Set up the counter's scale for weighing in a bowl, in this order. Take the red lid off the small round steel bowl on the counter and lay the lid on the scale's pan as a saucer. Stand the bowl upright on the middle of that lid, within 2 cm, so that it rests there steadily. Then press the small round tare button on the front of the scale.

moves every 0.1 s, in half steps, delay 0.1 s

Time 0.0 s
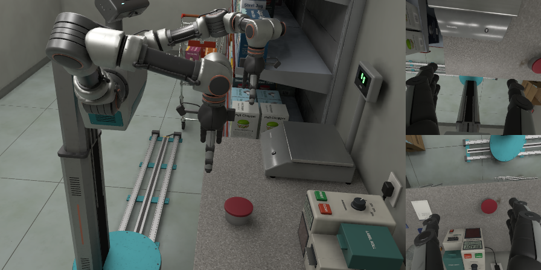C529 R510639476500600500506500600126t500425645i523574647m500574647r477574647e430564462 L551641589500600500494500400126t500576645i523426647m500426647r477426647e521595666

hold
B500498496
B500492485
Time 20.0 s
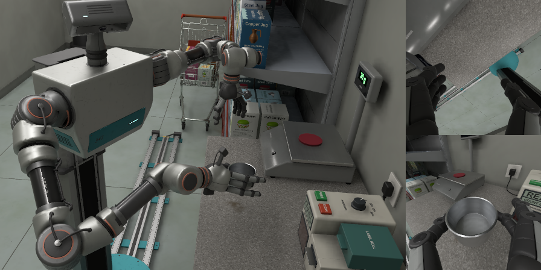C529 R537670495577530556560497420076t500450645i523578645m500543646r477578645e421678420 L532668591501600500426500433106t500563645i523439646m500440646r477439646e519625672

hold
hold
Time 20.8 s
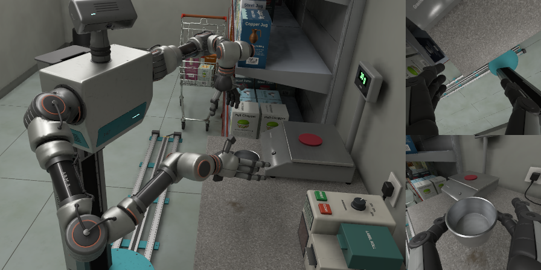C529 R546670533566530568572497431076t500450645i523578645m500543646r477578645e441678437 L525668628500600500438500421106t500563645i523439646m500440646r477439646e502625700

B484538561
B489534552
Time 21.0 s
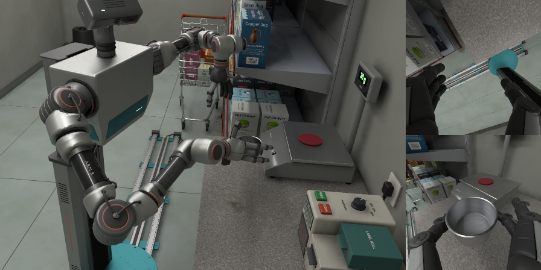C529 R550670556560530574578497438076t500450645i523578645m500543646r477578645e454678450 L520668647500600500446500416106t500563645i523439646m500440646r477439646e490625718

B493525539
B496514522
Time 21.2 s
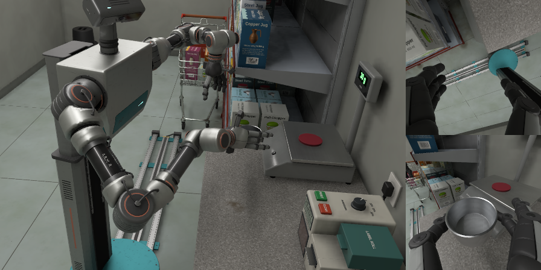C529 R551671569556530577581497442076t500450645i523578645m500543646r477578645e463678460 L517668659500600499450500413106t500563645i523439646m500440646r477439646e481625729

hold
hold
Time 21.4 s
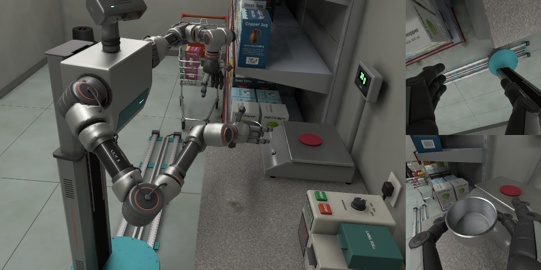C529 R551670569556530577582497442076t500450645i523578645m500543646r477578645e465678462 L516668659500600499450500413106t500563645i523439646m500440646r477439646e479625732

hold
hold
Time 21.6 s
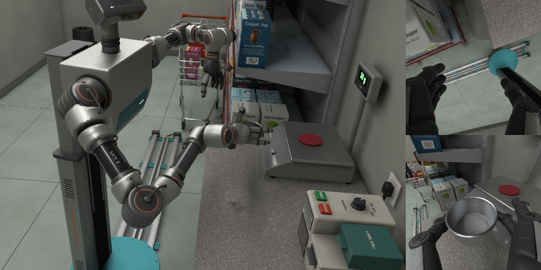C529 R551671567556530577582498442076t500450645i523578645m500543646r477578645e465678461 L516668657500600500450500413106t500563645i523439646m500440646r477439646e480625731

hold
hold
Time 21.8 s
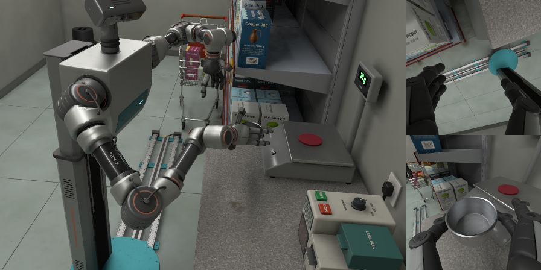C529 R551670568556530577582498442076t500450645i523578645m500543646r477578645e465678461 L516668658500600500450500413106t500563645i523439646m500440646r477439646e480625731

hold
hold
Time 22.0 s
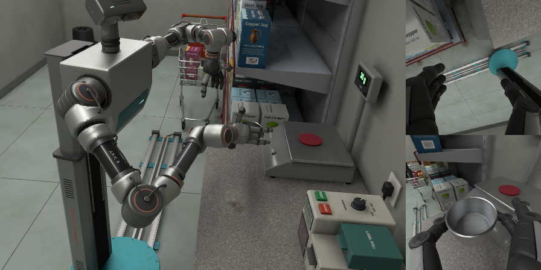C529 R551670568556530577582497442076t500450645i523578645m500543646r477578645e465678461 L516668658500600500450500413106t500563645i523439646m500440646r477439646e479625731

hold
hold
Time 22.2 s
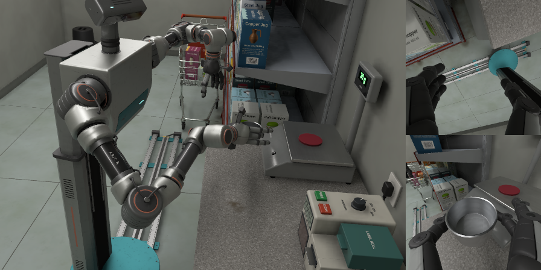C529 R551670568556530577582498442076t500450645i523578645m500543646r477578645e465678461 L516668658500600500450500413106t500563645i523439646m500440646r477439646e480625731

R518500508500504500500
R540500513500508500500
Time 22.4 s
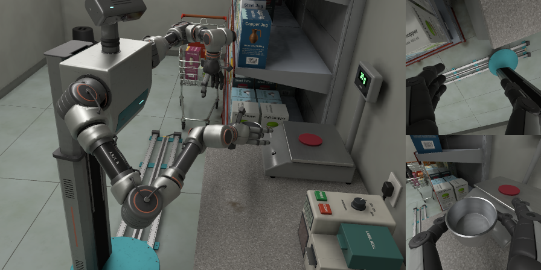C529 R554671569557530576580498441076t500450645i523578645m500543646r477578645e466679463 L516668658500600500450500413106t500563645i523439646m500440646r477439646e480625731

R560500518500512500500
R573502521498516500500
